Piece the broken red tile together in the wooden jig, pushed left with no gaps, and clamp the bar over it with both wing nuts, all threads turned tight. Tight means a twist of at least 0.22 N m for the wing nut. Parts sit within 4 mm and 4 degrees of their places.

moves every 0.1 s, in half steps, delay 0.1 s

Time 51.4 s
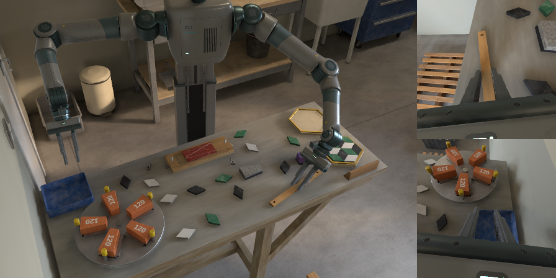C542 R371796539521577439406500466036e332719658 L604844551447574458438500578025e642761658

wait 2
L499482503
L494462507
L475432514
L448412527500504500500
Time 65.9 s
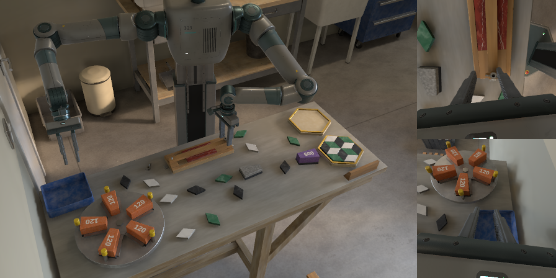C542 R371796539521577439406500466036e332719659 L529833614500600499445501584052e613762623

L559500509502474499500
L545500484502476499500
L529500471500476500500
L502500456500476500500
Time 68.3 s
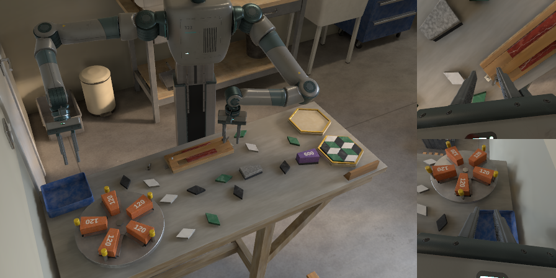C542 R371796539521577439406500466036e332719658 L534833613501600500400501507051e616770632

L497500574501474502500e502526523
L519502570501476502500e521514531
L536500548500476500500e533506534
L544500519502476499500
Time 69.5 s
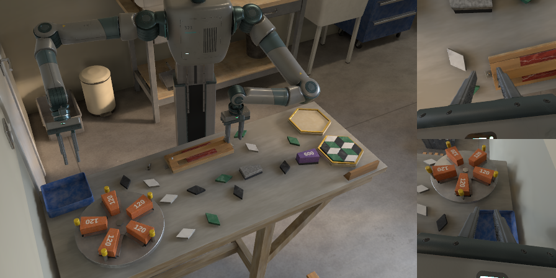C542 R371796539521577439406500466036e332719658 L537834616500600501408501462051e619775638

L454500546498476501500e465508477
L460506531498484501500e471500475
L472512505
L487510488
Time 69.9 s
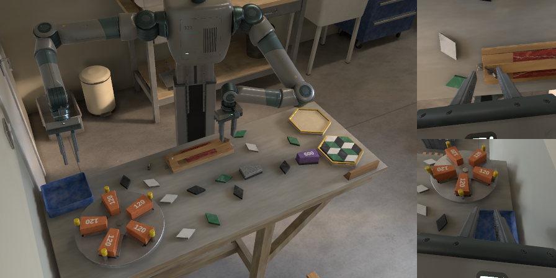C542 R371796539521577439406500466036e332719658 L529834620500600500413500450052e613777634

hold
hold
hold
L501498502500500500460
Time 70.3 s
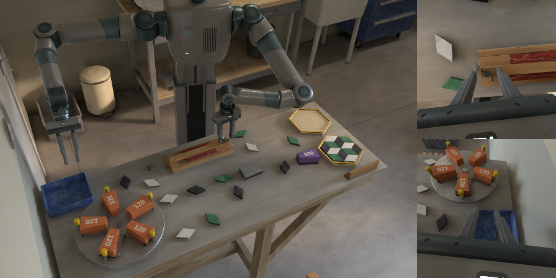C542 R371796539521577439406500466036e332719658 L528835618500600500413500450052e611777633

L501498502500500500460
L501498502500500500460
L503500503500500500489
hold
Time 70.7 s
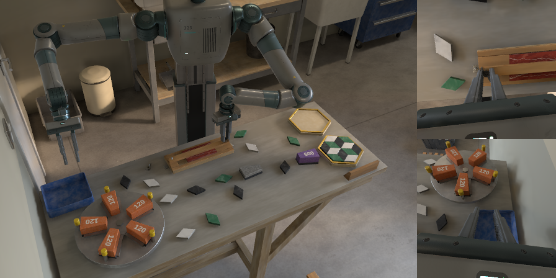C542 R371796539521577439406500466036e332719658 L528835618500600500413500450017e611777633

hold
L503500503500528500500
L503500503500556500500
L503500503500586500500
L503500503500602500500
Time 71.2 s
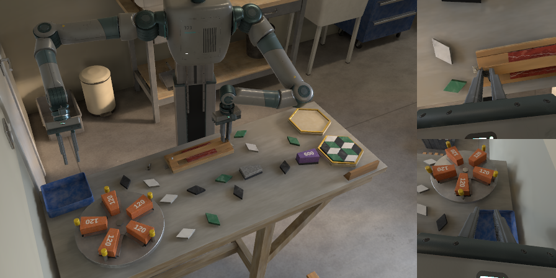C542 R371796539521577439406500466036e332719658 L528835618500600500407500463017e612776632

L503500503500608500500e505450468
L503500503500606500500
L503500503500598500500
L503500503500588500500
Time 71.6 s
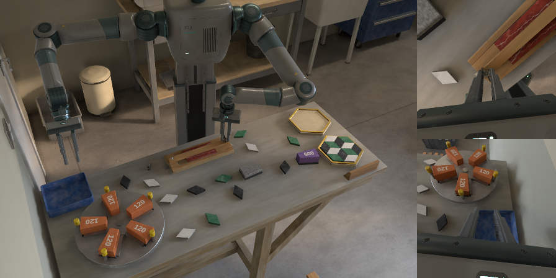C542 R371796539521577439406500466036e332719658 L528835618500600500403500524017e613768627

L503500503500580500500
L503500503499574498500
L503500503499572498500
L503500503500568500500
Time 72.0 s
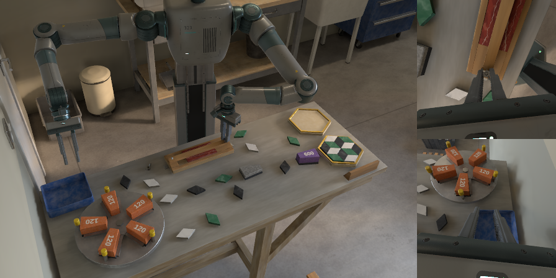C542 R371796539521577439406500466036e332719658 L528835618500600500426500567017e613763624

L503500503500556500500e498472484
L501498502500484500500
hold
hold
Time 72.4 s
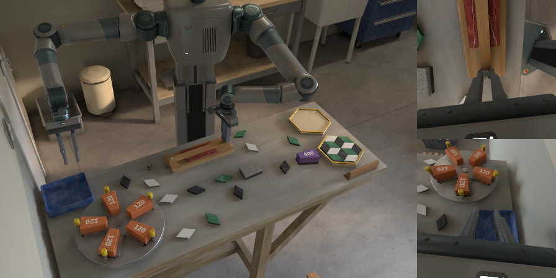C542 R371796539521577439406500466036e332719658 L528835618500600500448500586017e613759622

hold
hold
L501498502500498500515
hold
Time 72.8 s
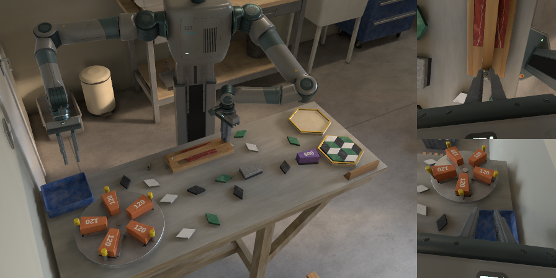C542 R371796539521577439406500466036e332719658 L528835618500600500436500577017e613761622

hold
hold
R509498505 L503494501
R520502513503504501500 L504480499
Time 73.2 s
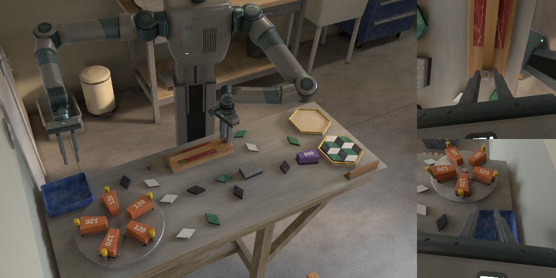C542 R371796539521577439406500466036e332719658 L528835618500600500436500577032e612761622

R543512526508510503500 L506456487497500503500
R573524544515518505500 L510426466493500509500
R603534558524526506500 L514404443487500516500
R620538571530534505500 L519390422481500523500
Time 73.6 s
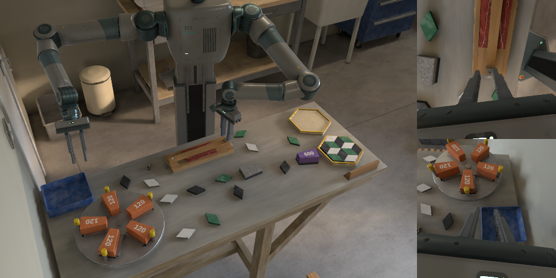C542 R380799545516580443404500473036e332720657 L529827614497600497436500577032e615757622

R629540576535542506500 L522384408477498528500
R633542581538546504500 L522382399474498532500
R634544583541548501500e558562374 L523382394473498534500
R634546585542550498500e573564368 L522382392473500534500
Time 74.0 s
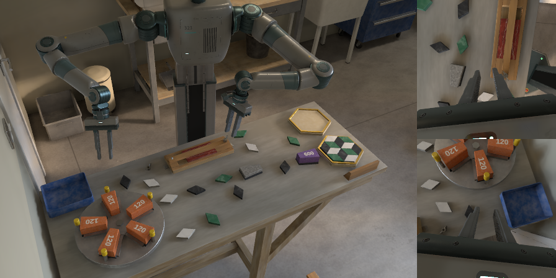C542 R402807558501591459400500497036e337728643 L533807598481597484435500576032e627745627

R634552583543550496500e582564371 L524382392473500534500
R634560583540548493500 L524382392472498533500
R624574576538544492500 L525384394474498532500e539468538
R606590568532538489500 L524390398474498527500e528468528
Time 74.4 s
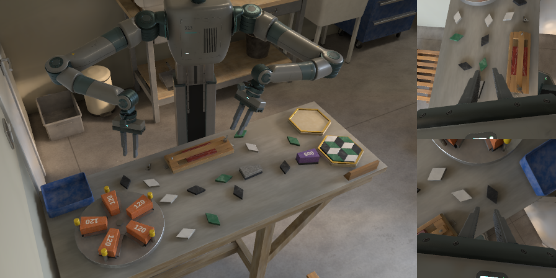C542 R425817572496598483404500527036e350739622 L537786578462587469435499576032e637737636

R581594552526530490500 L523408411479498523500
R547582533518522491500 L516438431485500517500
R524556516510514494500 L513468456491500510500
R507528508 L506486478
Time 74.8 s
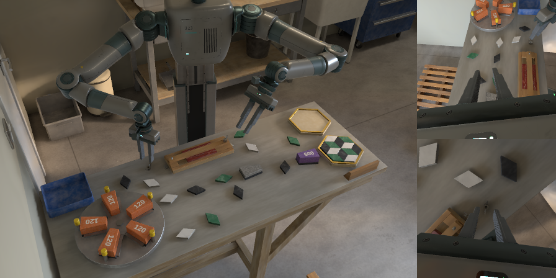C542 R438832580499600499410500544036e361751613 L540772563451577459435499576032e641733640

R503510503
hold
hold
hold
hold
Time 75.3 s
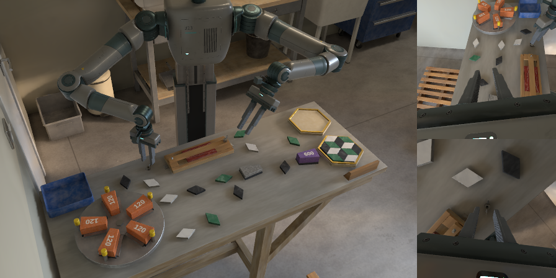C542 R439835580500600500411500545036e362753613 L541771561451576458435499576032e641733641

L499500503
R496498501 L497500503
hold
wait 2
R501508502
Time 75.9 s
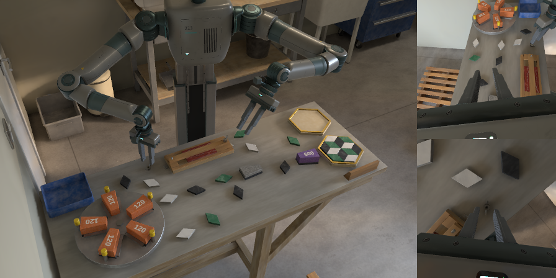C542 R438835580500600500411500545036e361753614 L541771561451576458435499576032e641733640

R501520502
R499540503
R498552501
R498550501500500500500
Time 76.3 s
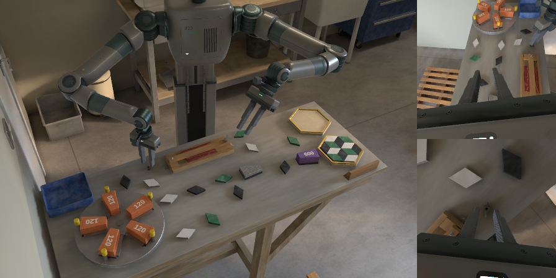C542 R438838580500600500411500545036e362755614 L541771561451576458435499576032e641733640

R501538502
R501522502
R501510502
hold
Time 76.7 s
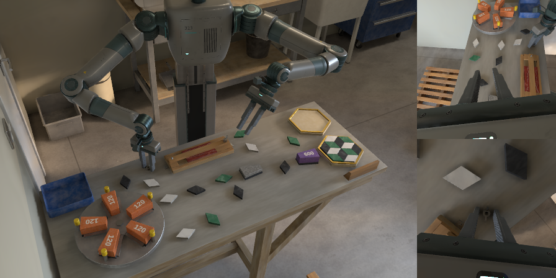C542 R438846580500600500411500545036e363758614 L541771561451576458435499576032e641733640

hold
R501500502500500500473
hold
hold
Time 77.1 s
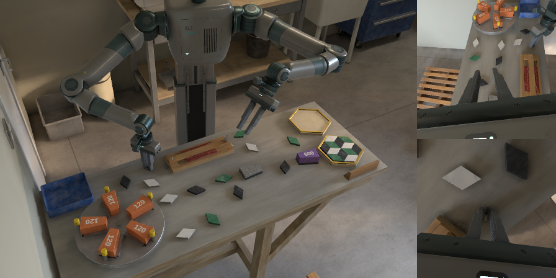C542 R438847580500600500411500545018e363758614 L541771562451576458435499576032e641733640

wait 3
R501482502500498500500
R501460502500492500500
R503434503500468500500e495464487
R510420505500440500500e496454480
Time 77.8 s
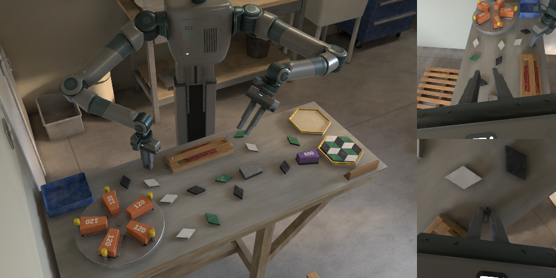C542 R438843580500600500409500542018e363757614 L541771561451576458435499576032e641733640

R524422508500416500500e508458471
R539434512500406500500e520468464
R555452515500402500500
R565470517500402500500
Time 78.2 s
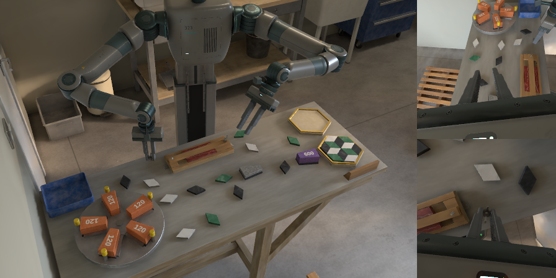C542 R442831581500600500400500501018e363750610 L541771562451576458435499576032e641733640

R572484519500400500500
R575494520500400500500
R577502521500404500500
R575510520500412500500
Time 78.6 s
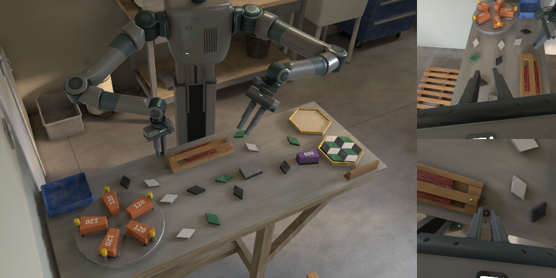C542 R455828584500600500422500438018e371750603 L541771561451576458435499576032e641733640

R559518518502430499500
R539522512502452499500e538508476
R519516505499474498500
R508506503
